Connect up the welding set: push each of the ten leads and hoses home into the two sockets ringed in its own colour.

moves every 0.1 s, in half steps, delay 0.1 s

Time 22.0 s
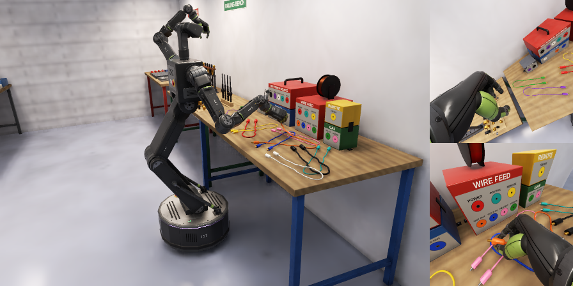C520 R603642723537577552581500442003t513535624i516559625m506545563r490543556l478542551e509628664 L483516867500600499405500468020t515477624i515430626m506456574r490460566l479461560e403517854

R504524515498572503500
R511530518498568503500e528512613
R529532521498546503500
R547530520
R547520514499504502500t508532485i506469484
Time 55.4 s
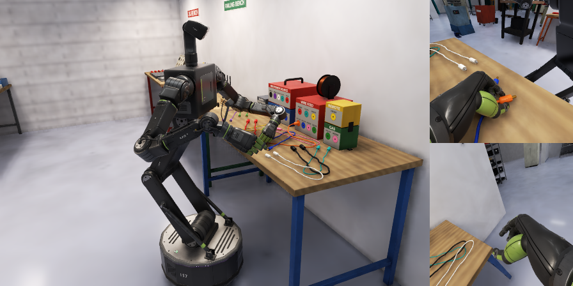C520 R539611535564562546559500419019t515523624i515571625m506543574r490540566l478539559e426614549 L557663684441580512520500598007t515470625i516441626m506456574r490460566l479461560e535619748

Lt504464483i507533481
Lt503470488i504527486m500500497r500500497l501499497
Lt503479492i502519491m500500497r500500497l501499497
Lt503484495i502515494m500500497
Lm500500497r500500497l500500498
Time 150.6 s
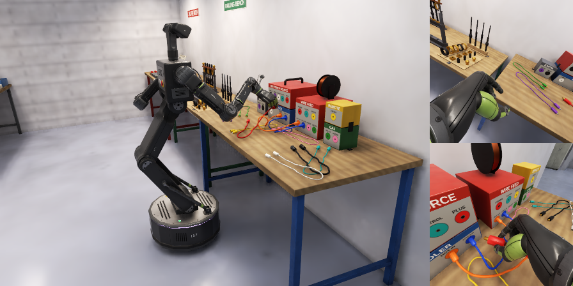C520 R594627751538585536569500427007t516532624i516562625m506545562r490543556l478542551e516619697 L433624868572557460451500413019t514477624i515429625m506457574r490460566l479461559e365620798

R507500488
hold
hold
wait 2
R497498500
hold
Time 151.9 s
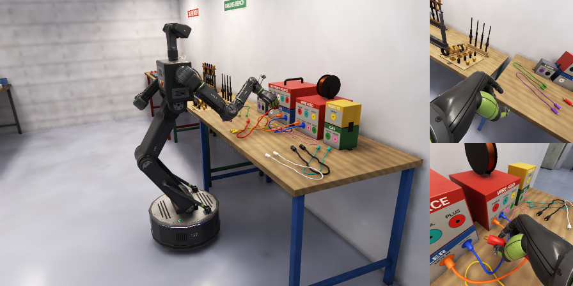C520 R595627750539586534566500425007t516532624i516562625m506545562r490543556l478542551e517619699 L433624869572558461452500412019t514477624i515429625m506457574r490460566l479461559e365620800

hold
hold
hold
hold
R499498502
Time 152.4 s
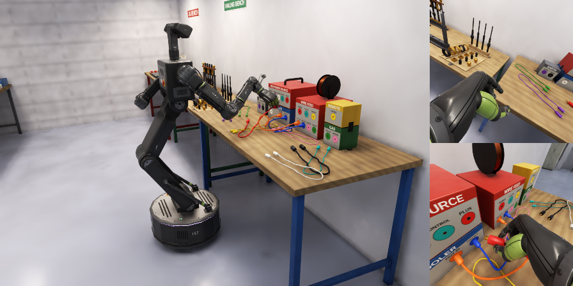C520 R596627755539586534567499425007t516532624i516562625m506545562r490543556l478542551e517619703 L433624873572557461452500412019t514477624i515429625m506457574r490460566l479461559e366620803

hold
hold
hold
hold
hold
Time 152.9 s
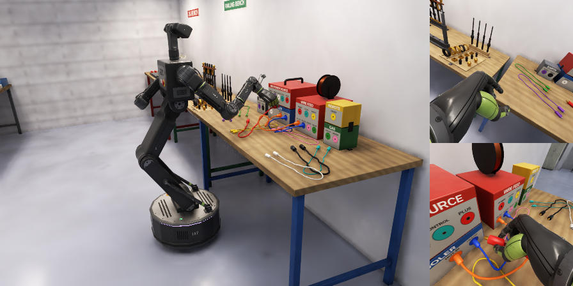C520 R596627756539586534567499426007t516532624i516562625m506545562r490543556l478542551e517619703 L433624874572557461452500412019t514477624i515429625m506457574r490460566l479461559e366620803

R501498486500504500500
R500498470500510500500
R502498444500518500500
R503498422500524500500
R503500405502530501500
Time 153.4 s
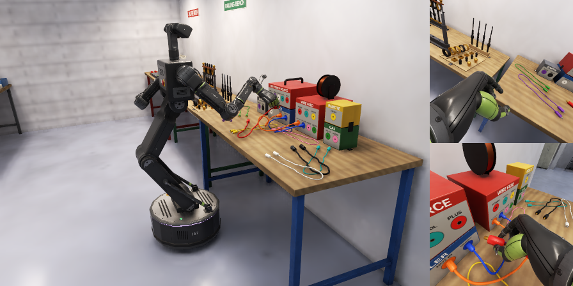C520 R596626749541586531561499421007t516532624i516562625m506545562r490543556l478542551e517620701 L433624874572557461452500412019t514477624i515429625m506457574r490460566l479461559e366620803

R506500400502534501500e496498462
R517506403499534502500
R529514420499528502500
R543520459500518500500
R550522500
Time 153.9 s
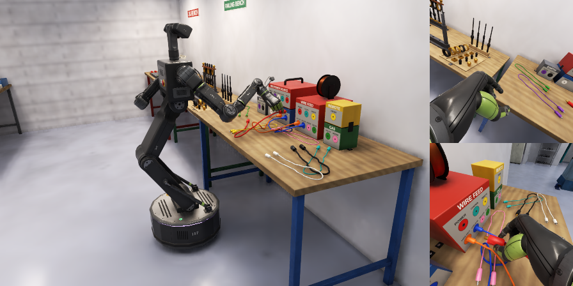C520 R600628724548586519536500407007t517532624i516562625m506545562r490543556l478542551e516619693 L433624873572557461452500412019t514477624i515429625m506457574r490460566l479461559e366620803

R541514515
R526504512
R512498507
hold
R498496499
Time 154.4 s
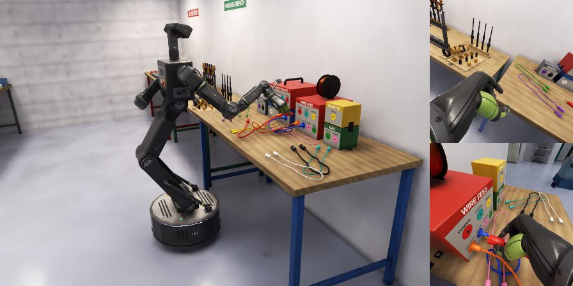C520 R610632725549586517533500406007t517532624i516562625m506545562r490543556l478542551e519617698 L433624874572557461452500412019t514477624i515429625m506457574r490460566l479461559e366620803

hold
hold
hold
R506498502500498500500
R515498503501498498500
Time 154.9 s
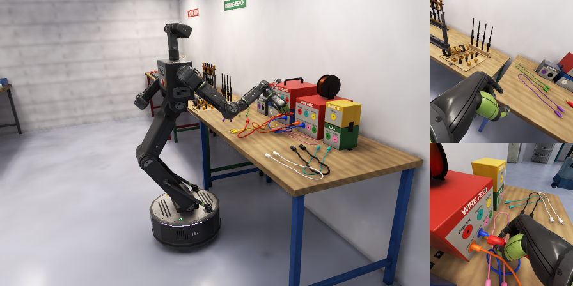C520 R610631725549585517533500406007t517532624i516562625m506545562r490543556l478542551e519617698 L433624873572557461452500412019t514477624i515429625m506457574r490460566l479461559e366620803

R524496508501496496500
R532494511502494494500t503538481
R533494512502494494500
R529496511502496494500
R521496508
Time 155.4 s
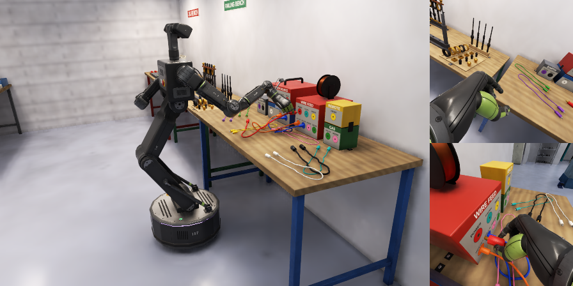C520 R617630727552583521537500407007t516532624i516562625m506545562r490543556l478542551e521614701 L433624873572557461452500412019t514477624i515429625m506457574r490460566l479461559e366620803

R514496505
hold
hold
hold
R500500497501502498500
R502500497502502497500
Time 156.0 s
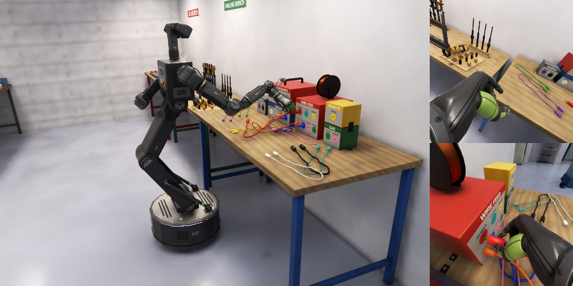C520 R620630729553582521537500407007t516532624i516562625m506545562r490543556l478542551e523613703 L433624873572557461452500412019t514477624i515429625m506457574r490460566l479461559e366620803

R504500498
hold
R504498501
R506498502
hold
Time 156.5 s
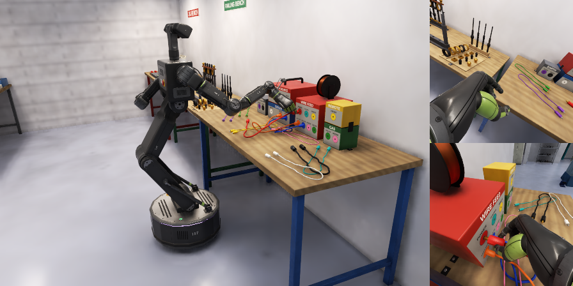C520 R621630728554581521537500407007t516532624i516562625m506545562r490543556l478542551e523613703 L433624873572557461452500412019t514477624i515429625m506457574r490460566l479461559e366620803

hold
hold
R502498501
R505498504
R508498506e508488506
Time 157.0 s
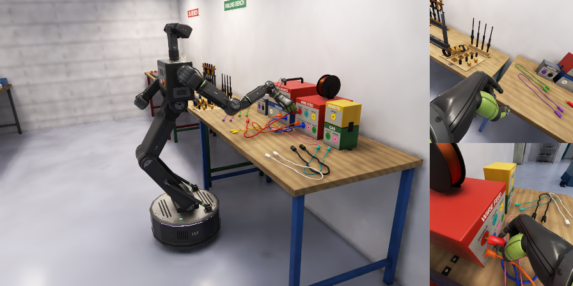C520 R621630729554581521537500407007t515532624i516562625m506545562r490543556l478542551e523613704 L433624873572557461452500412019t514477624i515429625m506457574r490460566l479461559e366620803

R511498508e508488506
R513498510
R513500510500500500500
hold
hold
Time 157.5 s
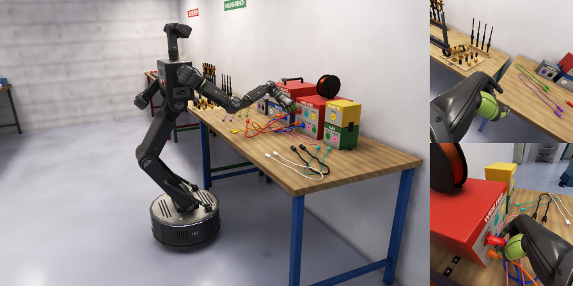C520 R623630729554582521536500407007t514532624i515562625m506545562r490543556l478542551e524611705 L433624873572557461452500412019t514477624i515429625m506457574r490460566l479461559e366620803

hold
hold
R510500510
R513500512
R515498513t507537481i508462479
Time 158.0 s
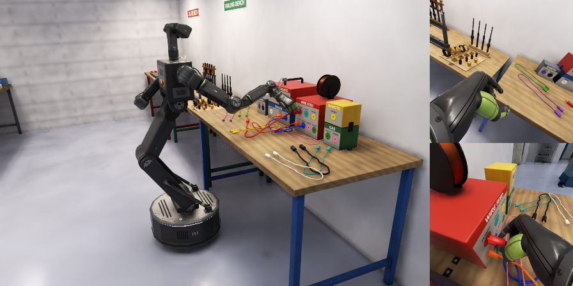C520 R623630729554582520535500406007t513532624i515562625m506545562r490543556l478542551e525610706 L433624873572557461452500412019t514477624i515429625m506457574r490460566l479461559e366620803

R517500517
R517502517
hold
hold
hold
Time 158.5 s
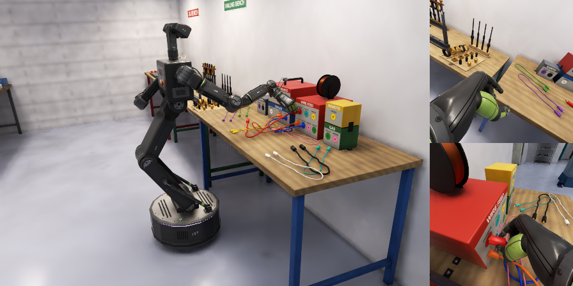C520 R624630730554582520535500406006t512534623i515564625m506545562r490543556l478542551e525609707 L433624873572557461452500412019t514477624i515429625m506457574r490460566l479461559e366620803

hold
R508500513
R503498512
R505500514
R509500514
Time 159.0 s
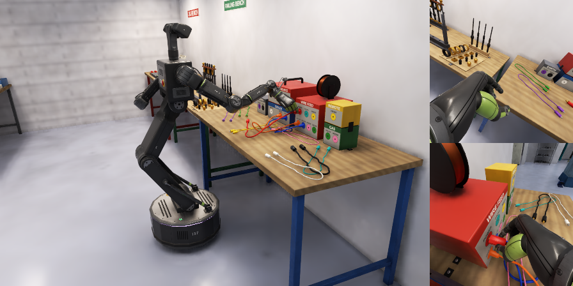C520 R623630730554582520535500406006t513534623i515564625m506545562r490543556l478542551e525610707 L433624873572557461452500412019t514477624i515429625m506457574r490460566l479461559e366620803

R514500518t506536482
R520500520501496498500
R522500521
R522500521
hold
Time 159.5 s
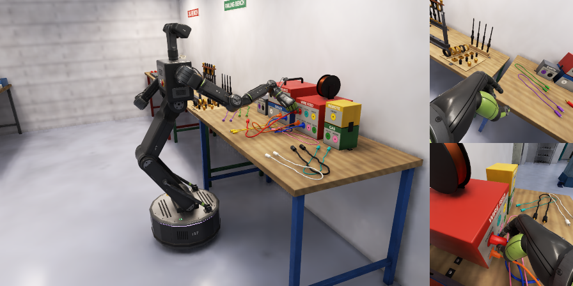C520 R625630731554582520535500406005t511535622i515566625m506545562r490543556l478542551e526608708 L432624873572557461452500412019t514477624i515429625m506457574r490460566l479461559e366620803

hold
hold
hold
R509500512
R505498506
R500498503
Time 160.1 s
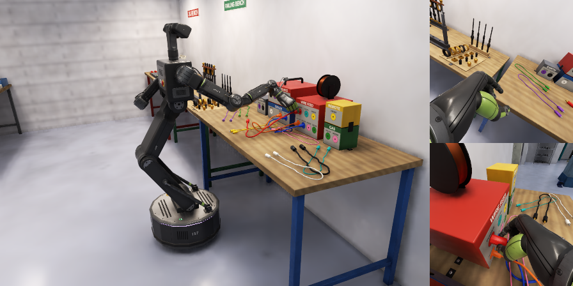C520 R625630731554582520534500406005t510536622i515566625m506545562r490543556l478542551e526608709 L433624873572557461452500412019t514477624i515429625m506457574r490460566l479461559e366620803

R499498502t506527488i506467486
R499498502t502510497i502488497
Rt499499500i500501500
Rt499498500i500503500
Rt499496500i500505500
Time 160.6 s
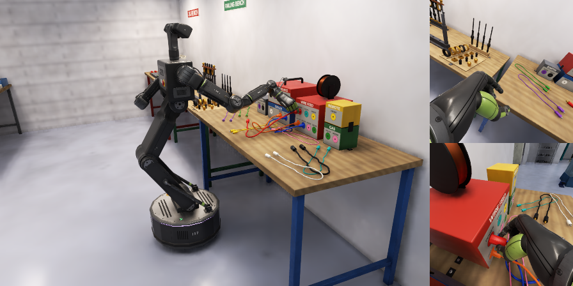C520 R625630731554581521536500407007t511534623i515567626m506545562r490543556l478542551e525610707 L433624873572557461452500412019t514477624i515429625m506457574r490460566l479461559e366620803

Rt502486500i500509499m500499505r500498503l500498503
Rt503488501i500508499m500498507r500499503l501497505
Rt503492501i500502500m500498507r500498506l500499503
R497496498t502497501i500498500m500500506l501499505
R489488494m500500505
